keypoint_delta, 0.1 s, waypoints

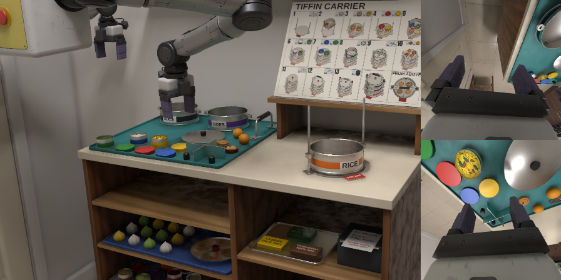R -116 412 1641, 1 100 0, 78 -1 62, 68. L -370 293 2042, 0 100 0, 80 0 -60, 94. Base. Camera 532, -2 29 96, 100 5 0

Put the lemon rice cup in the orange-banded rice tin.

R472506507496499504504500494 L499500500 B500500500
